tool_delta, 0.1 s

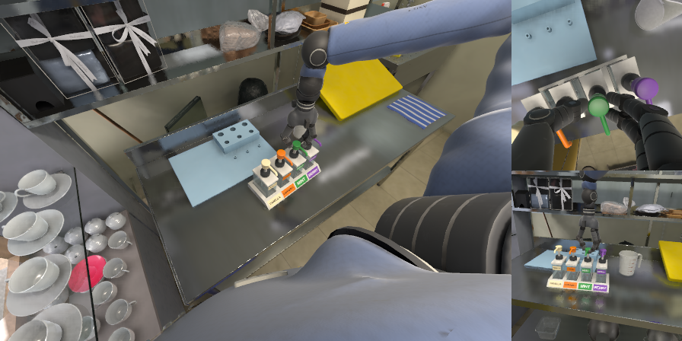R 167 591 579, 0 100 0, 97 0 23, 27, tips 0 -25 176, 15 25 178, -15 26 178. Head -24 53. Camera 807, 0 80 59, 100 0 0

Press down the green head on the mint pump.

R501500500500500497485t500508497i500493498m500493498 E500500
